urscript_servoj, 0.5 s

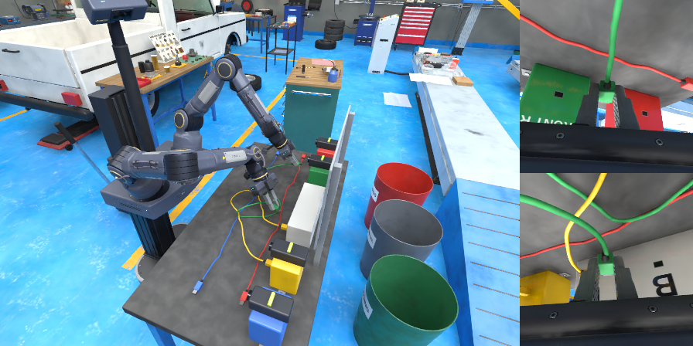R joints 5 66 47 92 -104 74 103, 587 -44 920, 53 -21 -82, 36 93 0, 17. L joints -14 41 -26 103 -79 11 89, 586 287 915, 54 19 -82, -35 94 -1, 17. Torso joints 538. Base. Camera 807 -785 1665, -28 75 -60, 93 36 0
servoj([0.0831, 1.1438, 0.8253, 1.5986, -1.8225, 1.2960, 1.7957]) # right
rq_move(216) # right
servoj([-0.2493, 0.7150, -0.4593, 1.7982, -1.3727, 0.1842, 1.5474]) # left
rq_move(216) # left
set_torso([0.538])
set_base([0.000, 0.000, 0.0000])

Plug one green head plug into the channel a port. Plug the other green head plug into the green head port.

servoj([-0.0453, 1.2835, 0.8275, 1.4245, -1.8688, 1.1575, 1.5437]) # right
rq_move(255) # right
servoj([-0.0842, 0.7335, -0.2514, 1.7473, -1.3626, 0.1061, 1.2033]) # left
rq_move(255) # left
